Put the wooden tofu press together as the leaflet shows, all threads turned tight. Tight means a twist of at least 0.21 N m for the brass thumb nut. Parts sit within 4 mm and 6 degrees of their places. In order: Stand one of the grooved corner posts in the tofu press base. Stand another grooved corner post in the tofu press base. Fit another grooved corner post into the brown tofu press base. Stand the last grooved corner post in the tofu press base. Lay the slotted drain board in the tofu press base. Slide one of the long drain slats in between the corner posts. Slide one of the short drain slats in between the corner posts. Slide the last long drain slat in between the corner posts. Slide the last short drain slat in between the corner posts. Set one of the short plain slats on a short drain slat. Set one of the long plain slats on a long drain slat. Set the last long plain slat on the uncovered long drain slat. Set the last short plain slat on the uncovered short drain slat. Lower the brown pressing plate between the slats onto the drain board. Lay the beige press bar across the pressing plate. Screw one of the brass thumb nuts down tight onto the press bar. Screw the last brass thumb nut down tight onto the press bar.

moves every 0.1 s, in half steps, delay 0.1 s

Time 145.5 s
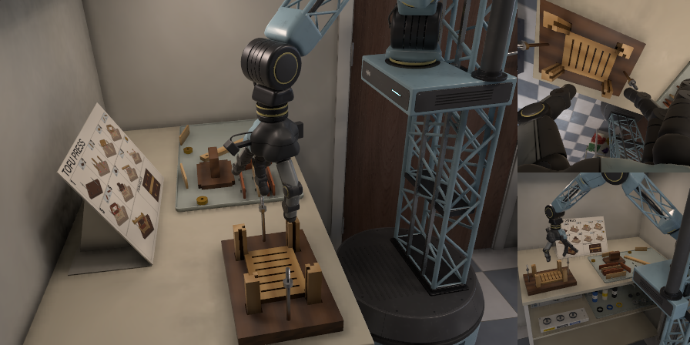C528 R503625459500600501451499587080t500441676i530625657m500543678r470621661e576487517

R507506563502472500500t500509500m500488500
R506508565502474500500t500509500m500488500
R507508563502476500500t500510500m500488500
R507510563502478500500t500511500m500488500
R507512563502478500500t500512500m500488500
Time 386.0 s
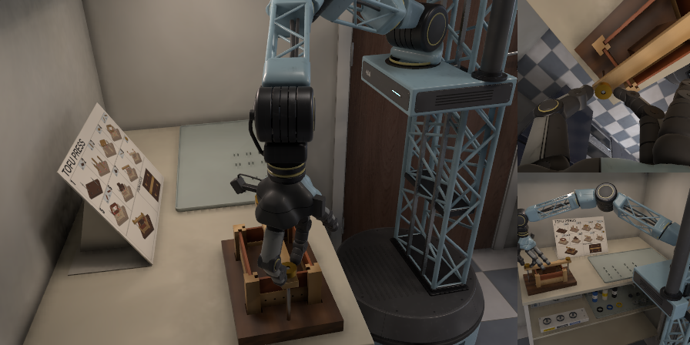C528 R506632411500600500553500585030t500472676i530624657m500525679r470625657e526533520

Rt500501499m500499499
R500500502500502500500t500507497i500499501m500488495r500497503
R500500502500518500500t500515494i500495504m500477491r500494505
R500498500500540500500t500520492i500491507m500470487r500493506
R500498500500564500500i500492507m500472488r500492506e507492497
R500498500500578500500i500492506r500492506
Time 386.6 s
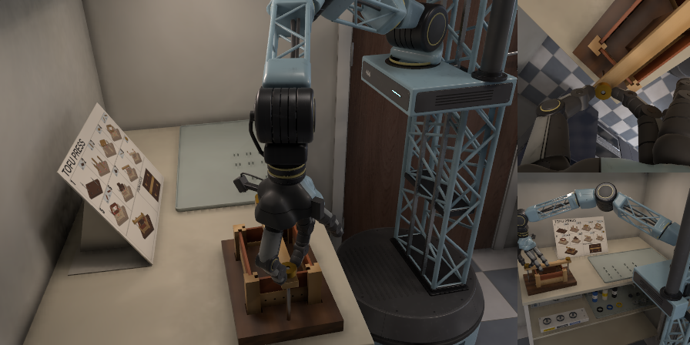C528 R506633410500600500569500572025t500474675i530618663m500522677r470619662e527532520

R500496502500584500500t500519493i500492506r500492506
R500496502500586500500i500492505r500492505
R502496500500588500500i500492505r500492505
R502496500500588500500i500492505r500492505
R502496500500586500500i500492504r500492505
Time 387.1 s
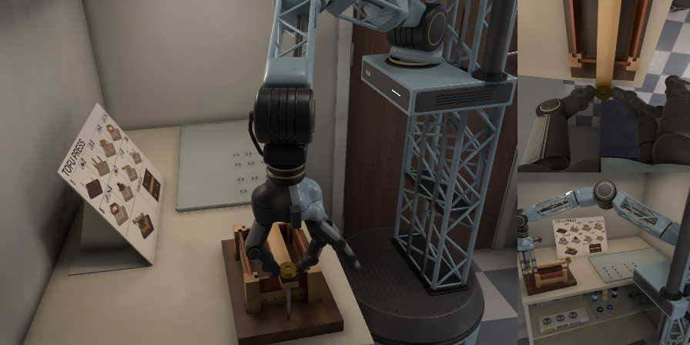C528 R506633410500600500600500501025t500474675i530607670m500522677r470607670e532527517

R502496502500588500500i500494503r500492505e516486493
R500496502500590500500i500496502r500493504
R500496500500590500500i500495502
R502496500500590500500
R502496500500590500500
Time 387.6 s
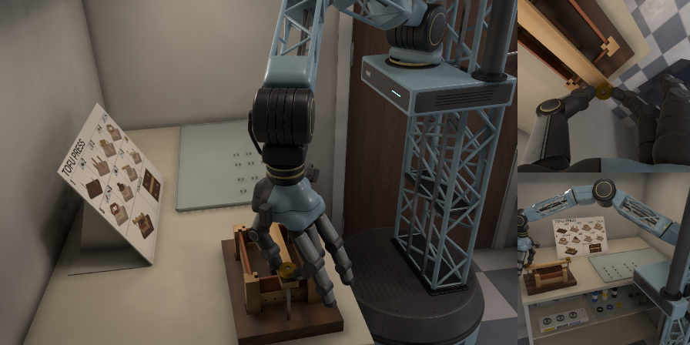C528 R506633410500600500569500427025t500474675i530598675m500522677r470597676e537524515

R502496500500590500500
R502496500500590500500
R502496500500592500500e518488492
R502496500500592500500
R500496500500590500500
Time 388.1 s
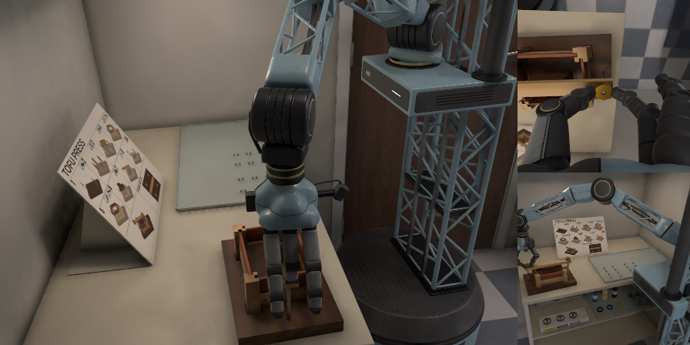C528 R506633410500600500491500400025t500474675i530595676m500522677r470597676e542521512

R500496500500590500500
R502496500500590500500
R500496500500590500500
R500496500500590500500
R500496500500590500500
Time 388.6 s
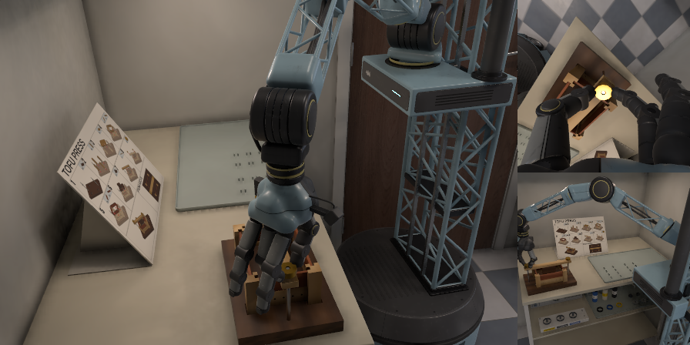C528 R506633411500600500420500440025t500474675i530595676m500522677r470597676e548518509

R500496500500590500500
R500496500500590500500
R500496500500590500500
R500496500500592500500e519496490
R500496500500592500500
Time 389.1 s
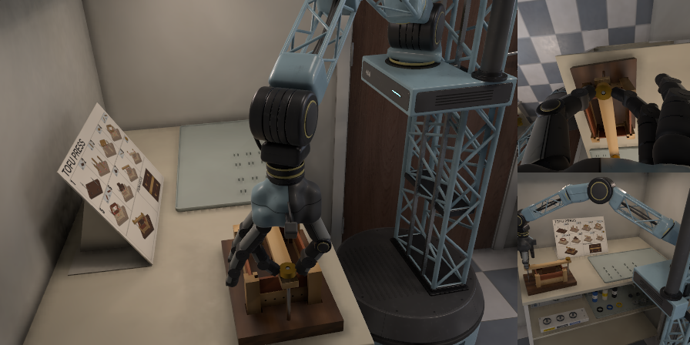C528 R506633411500600500402500520025t500474675i530595676m500522678r470597676e555517505

R500496500500590500500
R500496500500590500500
R500496500500590500500
R500496502500590500500
R500496502500590500500
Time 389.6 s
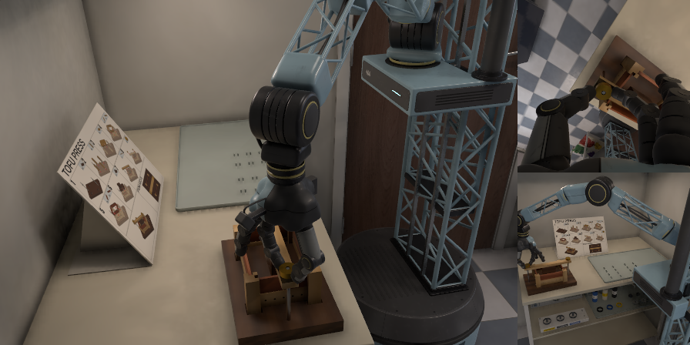C528 R506633411500600500450500587025t500474675i530595676m500522678r470597676e561517501

R500496502500590500500
R500496502500586500500
R500496502500572500500
R500496502500552500500
R500496502500526500500
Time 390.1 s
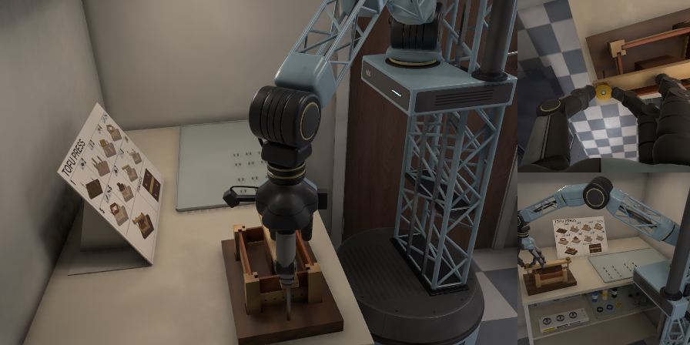C528 R506633411500600500522500598025t500474675i530595676m500522677r470597676e567518498

R500496502500508500500
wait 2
R500494502t500513496i500499500m500480493
Rt500504499i500499500m500494498
R500494502t500499500i500501500m500501500
R500494502500496500500i500501500
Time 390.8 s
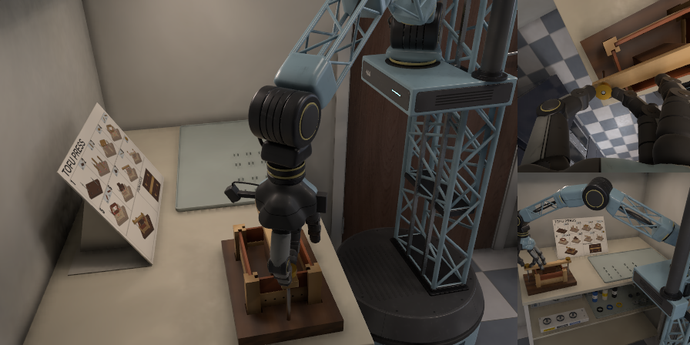C528 R506633411500600500529500596027t500473676i530594676m500523678r470597676e567518498

R500496502500482500500
R500498500500462500500t500500499m500500499
R500500500500436500500t500497499m500503499
R500500502500416500500t500494500i500511494m500506500r500510494
R500500502500410500500i500518489m500506500r500516490
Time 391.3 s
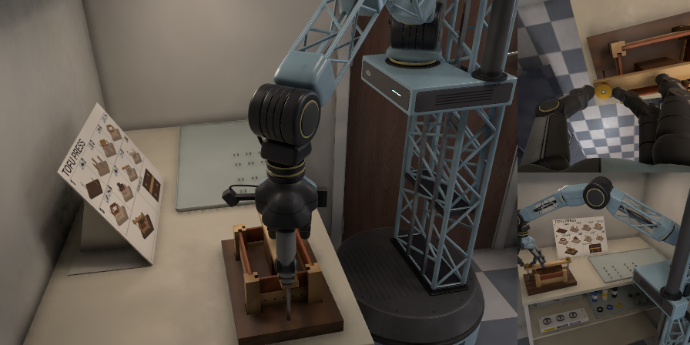C528 R506632411500600501493499600032t500471675i530596676m500526677r470597676e564517500

R500500500498408500500t500497501i500520488m500504501r500520487
R500500500498408500500i500518488r500516489
R500500502500408500500i500512491r500512491
R500500500500408500500i500508494r500508494
R500500500500408500500r500505496e470504518
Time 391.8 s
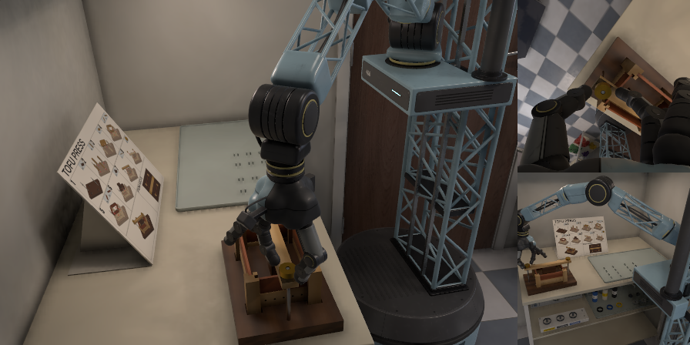C528 R506632411500600500420500560041t500467676i530621660m500531678r470621660e558517504

R500500500500408500500
R500498500500408500500i500501499r500501499
R500498500500408500500
R500500500500410500500
R500500500500410500500
